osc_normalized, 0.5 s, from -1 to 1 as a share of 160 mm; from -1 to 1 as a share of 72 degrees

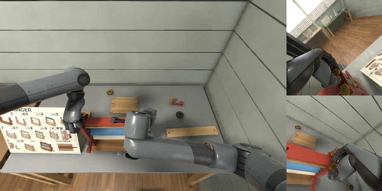R 424 -6 290, 0 0 -100, 93 -37 0, 35, tips 17 21 123, 26 72 124, 6 73 124, -13 40 66. L 423 294 292, 0 0 -100, 99 -12 0, 36, tips 17 -20 123, 26 -72 124, 6 -73 125, -13 -40 67. Base. Head 0 50. Camera 127 0 851, 64 0 -77, 0 -100 0

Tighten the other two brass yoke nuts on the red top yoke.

[-0.012, -0.002, 0.003, 0.002, 0.003, 0.712, 0.26, 0.000, 0.000, 0.000, 0.000, 0.000, 0.000, 0.000, 0.000, 0.000, 0.000, 0.000, 0.000, -0.012, -0.012, -0.003, -0.003, -0.005, 0.630, 0.26, 0.000, 0.000, 0.000, 0.000, 0.000, 0.000, 0.000, 0.000, 0.000, 0.000, 0.000, 0.000, 0.000, 0.000, 0.000, 0.000, 0.000]
